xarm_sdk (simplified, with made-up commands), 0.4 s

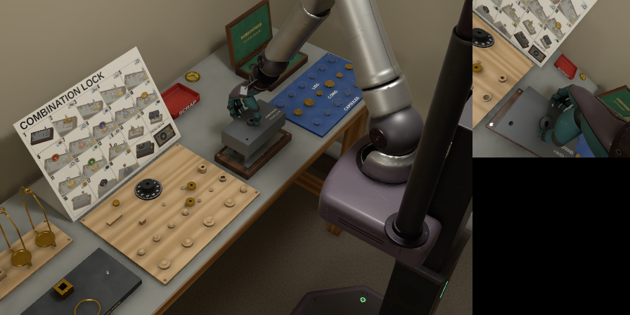R 503 -74 114, -20 -2 -98, 98 -2 -20, 56, tips 15 12 124, 20 83 125, 4 83 126, -13 82 121, -28 78 109. Base. Camera -231 985 1272, 41 -57 -71, -81 -59 0
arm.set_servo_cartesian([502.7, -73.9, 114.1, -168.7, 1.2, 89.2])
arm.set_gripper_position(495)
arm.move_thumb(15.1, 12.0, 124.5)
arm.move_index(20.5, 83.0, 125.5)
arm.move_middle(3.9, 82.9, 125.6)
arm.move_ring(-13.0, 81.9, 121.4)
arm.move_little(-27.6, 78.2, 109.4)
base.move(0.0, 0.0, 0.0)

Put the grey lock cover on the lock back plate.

arm.set_servo_cartesian([503.1, -74.3, 86.8, -168.6, 1.4, 89.2])
arm.set_gripper_position(363)
arm.move_thumb(15.3, 47.1, 116.4)
arm.move_index(20.2, 62.1, 122.4)
arm.move_middle(4.1, 70.1, 123.3)
arm.move_ring(-11.9, 77.7, 120.8)
arm.move_little(-27.5, 78.6, 109.4)
base.move(-0.1, 0.0, 0.0)
